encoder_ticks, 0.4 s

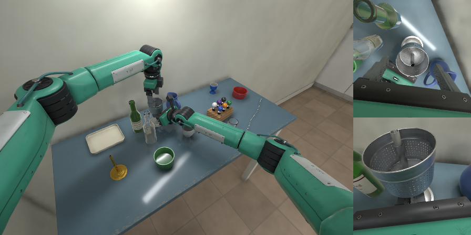R joints 55 18 -71 71 -124 22 0, 771 58 48, 59 68 -44, 76 -65 1, 7. L joints 89 8 -91 50 -92 88 -61, 764 55 162, 2 3 -100, 97 -24 1, 95. Torso joints 634. Base. Camera 139 -7 629, 72 -5 -69, -8 -100 0
2679,2248,1240,2861,633,2297,2052,7,3059,2136,1009,2622,998,3055,1352,95,634,0,0,2048

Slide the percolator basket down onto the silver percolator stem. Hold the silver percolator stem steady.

2679,2248,1240,2861,634,2296,2051,36,3099,2229,1025,2768,1018,3099,1404,95,634,0,0,2048
